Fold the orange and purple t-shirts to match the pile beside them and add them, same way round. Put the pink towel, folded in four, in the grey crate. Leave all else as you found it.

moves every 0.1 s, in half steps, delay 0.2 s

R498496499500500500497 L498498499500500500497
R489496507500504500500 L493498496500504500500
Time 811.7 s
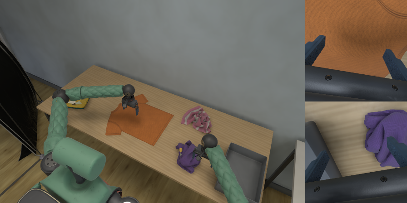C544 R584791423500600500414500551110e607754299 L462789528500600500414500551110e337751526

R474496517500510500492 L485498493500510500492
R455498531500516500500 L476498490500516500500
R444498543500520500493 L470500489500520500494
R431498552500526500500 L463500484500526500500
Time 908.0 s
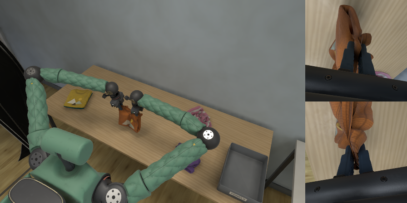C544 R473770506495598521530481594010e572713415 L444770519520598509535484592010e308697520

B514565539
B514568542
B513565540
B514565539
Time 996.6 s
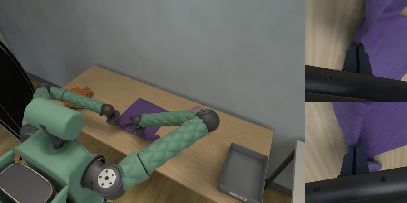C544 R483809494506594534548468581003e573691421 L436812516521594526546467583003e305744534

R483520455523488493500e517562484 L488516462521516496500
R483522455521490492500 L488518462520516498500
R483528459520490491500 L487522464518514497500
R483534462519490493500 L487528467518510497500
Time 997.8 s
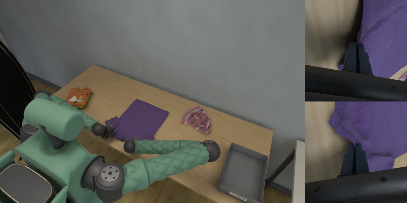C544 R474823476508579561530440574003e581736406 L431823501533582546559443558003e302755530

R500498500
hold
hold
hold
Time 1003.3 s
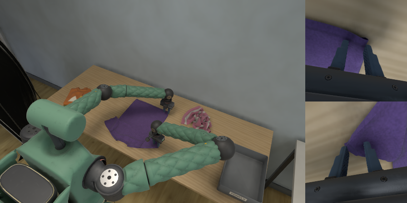C544 R512823475500600501420499560030e587708393 L535824560500600501588501452030e414740529

hold
hold
R499502497500500500503 L499500497
R498506496501500503500 L500502496499500502503
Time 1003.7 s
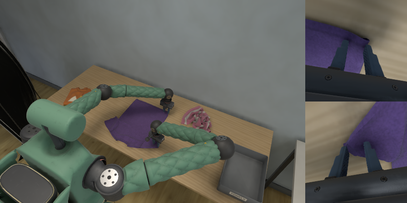C544 R512823475500600501420499560030e587708393 L535824560500600501588501452030e414740529

R499508495 L501504494
R499508495501500503500 L501504494501502503500
R499508495 L500504496
R499506495501500503500 L500504496501500503500
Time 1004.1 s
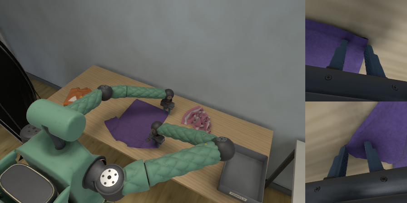C544 R512825475498600501420498560033e588709392 L536825559499600501587501452033e415741528

hold
hold
R498498499
hold
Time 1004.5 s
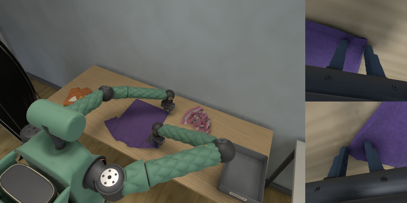C544 R512826474497600501420496560033e588710391 L536827559497600501587503451033e417742527

hold
hold
L499496497
hold
L498496496
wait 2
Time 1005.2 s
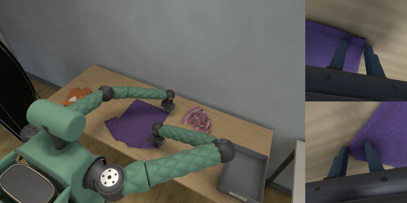C544 R513826474497600501420496560033e588710391 L537827559497600501587503451033e418742527

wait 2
R497500498 L497500498
R497502498 L497502498
R498502499 L497504501
R497502501 L497502501
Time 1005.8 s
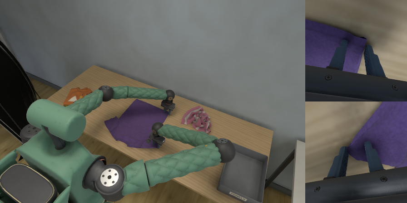C544 R512827474497600501420496560033e588711391 L536827558497600501587503451033e417742527

R497502501 L497502498
R496502500501500498496 L496502500500500500496
R495502501 L493504500
R493504500500500500490 L493502500500500500490
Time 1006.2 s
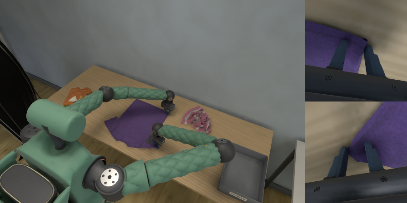C544 R512828474497600501420497560033e588711391 L536828558497600501587503451033e418742527

R492504502 L492502502
R492502502500500500496 L492502502500500500497
R493502503 L492502502
R493502503500500500495 L492504502500500500495
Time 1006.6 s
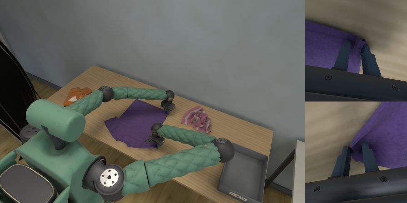C544 R512828474497600502420497560023e588711392 L536828559497600501587503451023e417743527

R492502502 L492502502
R492502502500500500495 L492502502499500497496
R492502502 L492502502
R492502502500500500497 L489502503500500500497
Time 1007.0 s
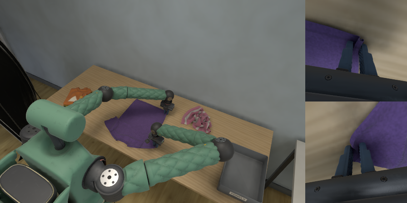C544 R511828475497600502420497560015e587712394 L535828559497600502587504451014e417743527

R492502502
R492502502 L491502504
R492502502 L491502504
L491500504
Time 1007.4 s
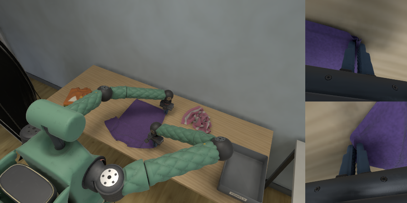C544 R510828476498600502420497560005e587712395 L534828560497600501587503451007e415743528

L492502502
hold
hold
hold
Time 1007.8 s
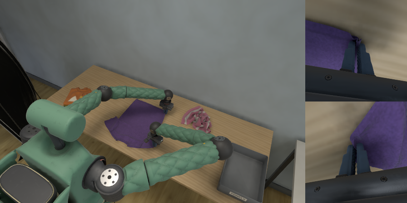C544 R509828476498600502420497560005e587712396 L533828560497600501587503451007e414743528

hold
R496490500498498499500 L496496500498500499500
R495476501497494498500 L495490501498500496500
R490462505496492495495 L492482502497500493500
R484450507495490492500 L490474501496500491500
R477442507495492490500 L490470501496500488495
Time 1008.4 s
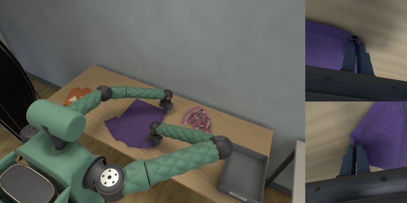C544 R509826476498600501419498559005e587711396 L533827560498600501587502451006e413743529

R472444511492496486500e477462554 L488472504492498486500
R466450517491500483500e466462571 L485476505490500485500
R459454522490500482500 L483480509490500482500
R455462524488500481500 L481484507491500480500
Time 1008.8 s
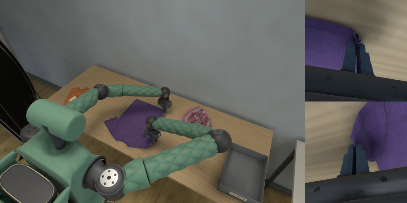C544 R505816478505600497416506554003e584703403 L531823561506600497587493452004e406742532

R454466526489500479500 L480482509489500479500
R451470524489500479500 L480484509487500478500
R448476525487500478500 L480488506487500478500e467528504
R447486526488500477500 L479492508487500478500
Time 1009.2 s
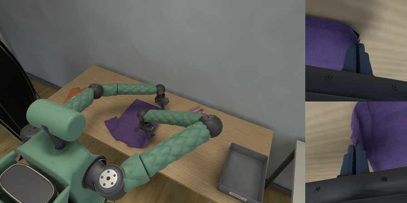C544 R497808484518598489418521554003e574696420 L528819563519598490585478453004e396745536

R447492526487500476500 L479494511487500476500
R447496526487500476500e413500597 L479498508487500476500
R447498529487500478500e414500588 L478494510488500477500
R446500528487498478500 L479496508488500477500
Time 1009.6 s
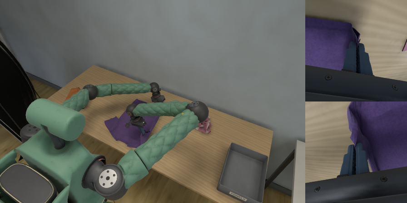C544 R486805489534592480423539551003e559692440 L524818565534592481580461455003e385750538

R447504526488498477500 L480498509487500476500
R451510524488500477500 L481504507487500478500
R453518523487500478500 L484504507487500478500
R456524522489500479500 L484504507489500479500
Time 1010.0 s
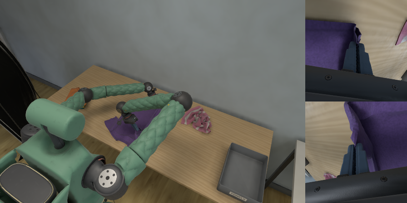C544 R475805495549583473431556546003e541692457 L520818568549583473572444460003e374758538

R457528521491500480500 L484508507489500479500e490542485
R460532520491500483500 L486508503490500482500
R464538518491500483500 L488508504491500483500
R471538513494498487500 L489510503492500486500
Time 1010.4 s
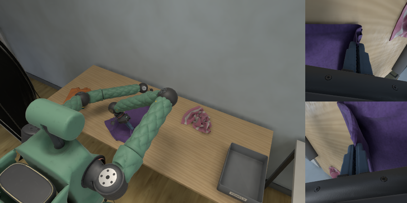C544 R465810501560572466441569541003e523698470 L516820570561572466563431465003e368766536

R479534508496498491500 L492506502495500490500
R488526504497500493500 L497504498497500493500
R492522502 L498502499498500496500
R495510501499500497500 L499500497
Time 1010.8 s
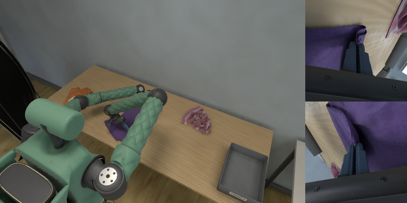C544 R459818504567564463448577537003e510706477 L514822571568563462555423469003e364773533

hold
R499498497500500500500
hold
hold
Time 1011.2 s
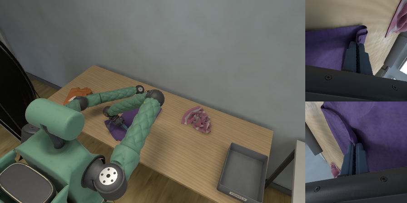C544 R458821505569562462450579536003e507709478 L514823571569562461554421470003e364774533

hold
R502498497 L502496497
R505498496
R503496495 L502496497
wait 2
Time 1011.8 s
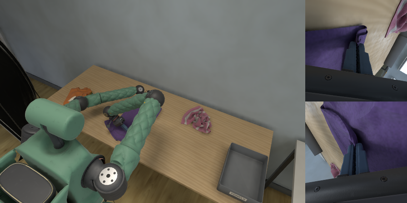C544 R458822505569562462449579536003e507709478 L514823571569562461554421470003e364774533

hold
R497498501
R492500502 L498498499499498497500
R485500505 L497498501
R483500509 L496498500499500497500
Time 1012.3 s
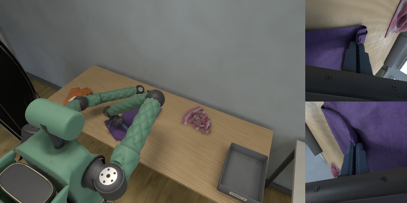C544 R458822505569562462449578536003e507709478 L514823571569562461554421470003e364774533

R482500510 L497496501499500497500
R483500509 L497498498499500497500
R487498506 L498498499499500497500
R491498504 L498496499499500497500
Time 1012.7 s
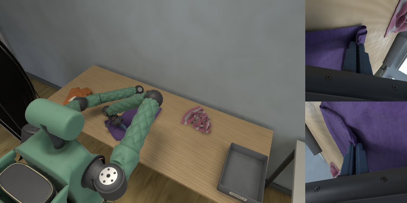C544 R454822507569562462449579536003e504710479 L513823572570560461552420471003e363775532

hold
hold
hold
R499496497500500500510 L500496496500500500510
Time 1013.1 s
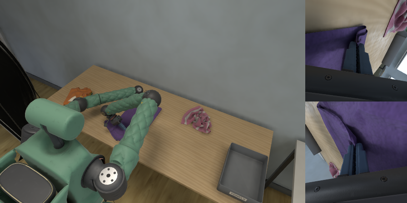C544 R452823508569562462449578536003e502711480 L513823572571558461551419471003e363776532

hold
hold
R502498497 L501498498
hold
hold
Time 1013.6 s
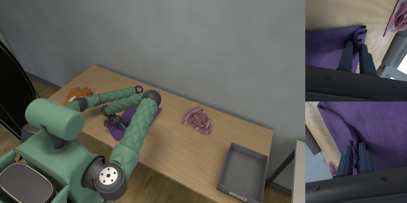C544 R452822508569562462449579536013e502711480 L512823572571558461551419472013e363776532

hold
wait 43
R499498497501500498513 L499496497500500500513
hold
hold
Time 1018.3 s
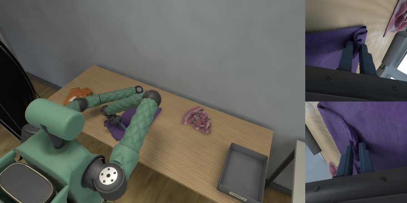C544 R452823508569562462449579536013e502711480 L513823572571558461551419472013e363776532

R501496498
hold
hold
hold
R496492500 L496494500
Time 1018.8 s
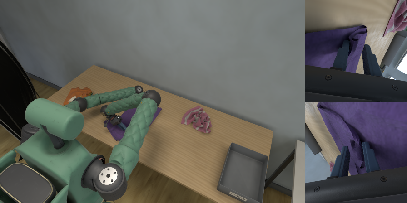C544 R452822508569561462450579536026e502711480 L513823572571558461551419472026e363776532

R486486503 L488486504
R478476510e477496507 L477476512
R468470514 L467468515
R476466513503500507500 L450456521503500507500e477472514
R491470506509500517503 L433446525506498513503e462454524
